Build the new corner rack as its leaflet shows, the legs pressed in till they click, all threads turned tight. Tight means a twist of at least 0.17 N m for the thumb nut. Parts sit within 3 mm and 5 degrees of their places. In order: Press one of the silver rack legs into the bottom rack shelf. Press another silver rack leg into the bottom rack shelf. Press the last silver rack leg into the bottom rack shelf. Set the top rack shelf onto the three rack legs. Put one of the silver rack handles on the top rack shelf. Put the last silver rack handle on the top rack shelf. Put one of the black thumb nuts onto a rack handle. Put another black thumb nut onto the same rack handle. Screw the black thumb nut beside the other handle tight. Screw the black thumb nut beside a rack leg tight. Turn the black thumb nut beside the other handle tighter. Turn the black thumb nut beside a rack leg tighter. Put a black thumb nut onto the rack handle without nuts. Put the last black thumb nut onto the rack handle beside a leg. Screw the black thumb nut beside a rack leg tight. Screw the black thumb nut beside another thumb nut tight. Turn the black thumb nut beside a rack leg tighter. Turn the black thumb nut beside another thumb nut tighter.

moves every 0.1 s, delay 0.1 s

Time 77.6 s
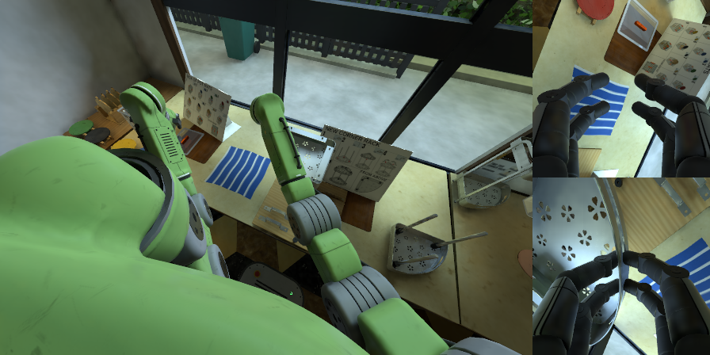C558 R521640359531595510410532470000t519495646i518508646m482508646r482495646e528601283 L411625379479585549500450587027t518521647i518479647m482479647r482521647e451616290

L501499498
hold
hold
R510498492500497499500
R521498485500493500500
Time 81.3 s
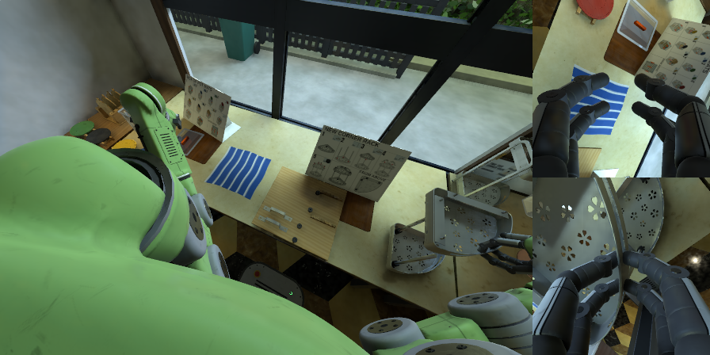C558 R668641271491595529532531410000t519495646i518508646m482508646r482495646e601597233 L411625379479585549500450587027t518521647i518479647m482479647r482521647e450616291

R520506486
R515505489
R508503493
hold
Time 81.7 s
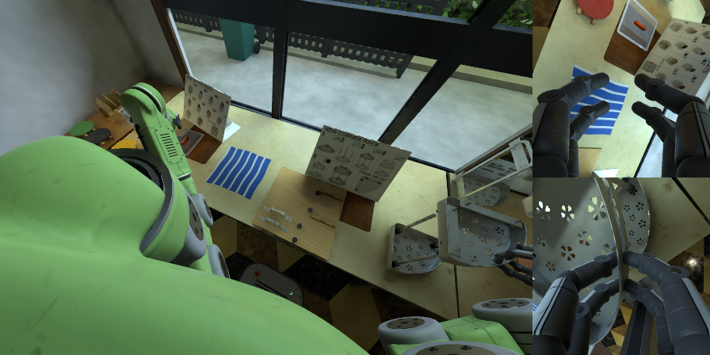C558 R676644266491595529532530410000t519495646i518508646m482508646r482495646e607596232 L411625379479585549500450587027t518521647i518479647m482479647r482521647e450616291

hold
Rt500527482r499540468
hold
R499498500501500501500
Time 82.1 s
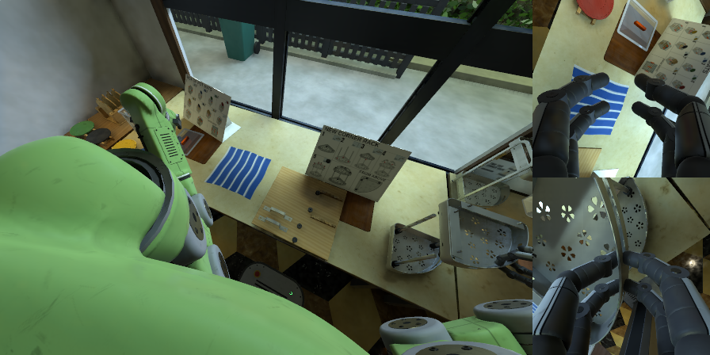C558 R676645265492595529532530410000t519495646i518508646m482508646r482495646e607596232 L411625379479585549500450587027t518521647i518479647m482479647r482521647e450616291

R499501500
R497508501
R497512501
R497511501
